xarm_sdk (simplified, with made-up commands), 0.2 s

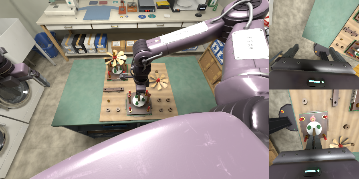R 395 -176 185, 0 0 -100, 93 -36 0, 7. L 532 293 323, 0 0 -100, 0 -100 0, 110. Base. Head -23 59. Camera 120 -27 732, 48 -21 -86, -39 -92 0
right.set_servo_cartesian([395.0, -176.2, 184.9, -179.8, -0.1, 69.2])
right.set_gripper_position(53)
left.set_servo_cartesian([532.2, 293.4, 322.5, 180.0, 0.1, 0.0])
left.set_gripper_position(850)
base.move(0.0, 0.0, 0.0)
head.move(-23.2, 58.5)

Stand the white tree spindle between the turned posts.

right.set_servo_cartesian([395.9, -176.3, 180.9, -179.8, -0.1, 69.2])
right.set_gripper_position(0)
left.set_servo_cartesian([531.9, 293.4, 322.6, 179.9, 0.1, 0.0])
base.move(0.0, 0.1, 0.0)
head.move(-23.1, 58.5)
